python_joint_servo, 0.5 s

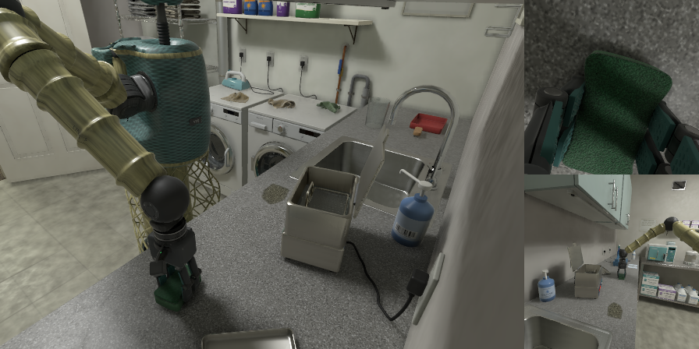R joints 140 41 9 100 -52 -51 -90, 720 -473 27, -1 0 -100, -95 -30 1, 53. Torso joints 633. Camera 1138 -701 572, -55 67 -50, 76 65 3
arm.servo_j([2.447, 0.724, 0.160, 1.747, -0.909, -0.882, -1.565])
arm.gripper.move(0.053)
torso.move(0.633)

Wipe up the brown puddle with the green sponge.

arm.servo_j([2.478, 0.717, 0.164, 1.757, -0.898, -0.908, -1.577])
arm.gripper.move(0.050)
